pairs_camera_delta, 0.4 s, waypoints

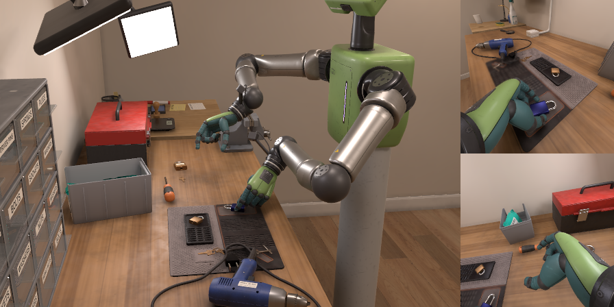R -63 -23 1717, -17 90 -39, -97 -8 23, 47, tips 15 5 125, 15 89 126, 7 44 74, -10 40 66, -21 39 59. L 27 152 1597, -56 74 38, 20 -33 92, 20, tips 15 -23 124, 15 -71 126, 6 -45 63, -10 -43 56, -22 -42 51. Camera 706, 0 -94 -34

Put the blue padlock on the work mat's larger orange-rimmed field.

R: position x=+0 y=+0 z=+0 grip=+1 thumb thumb_x=+0 thumb_y=+0 thumb_z=+0 index index_x=+0 index_y=+0 index_z=+0 ring ring_x=+0 ring_y=+0 ring_z=+0 little little_x=-1 little_y=+0 little_z=+0 | L: position x=+0 y=-35 z=-45 rotation rx=+0.8 ry=+4.5 rz=+4.9 grip=+9 thumb thumb_x=+0 thumb_y=+8 thumb_z=+0 index index_x=+1 index_y=-8 index_z=+0 middle middle_x=+0 middle_y=+1 middle_z=+10 ring ring_x=+0 ring_y=+3 ring_z=+8 little little_x=+1 little_y=+2 little_z=+5
